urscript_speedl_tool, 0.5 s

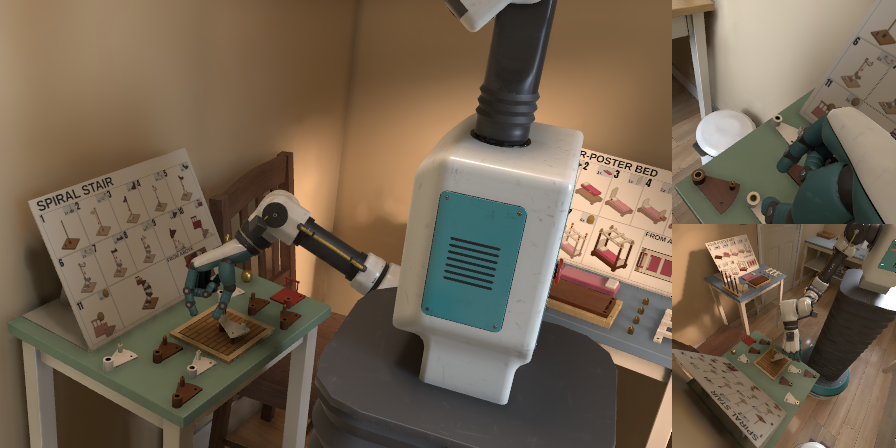R -157 740 1178, -5 92 -39, -99 -1 12, 14, tips 15 26 124, 15 67 125, 7 44 74, -10 40 66, -21 39 60. Base. Camera 872, 4 42 91, 99 -10 0

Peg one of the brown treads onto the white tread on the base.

speedl(in_tool([0.046, 0.058, 0.040, 0.28, -0.02, -0.64]), a=5)
rq_move(217)
set_thumb([0.000, 0.000, 0.000])
set_index([0.000, 0.000, 0.000])
set_middle([0.000, 0.000, 0.000])
set_ring([0.000, 0.000, 0.000])
set_little([0.000, 0.000, 0.000])
set_base([0.000, 0.000, 0.000])
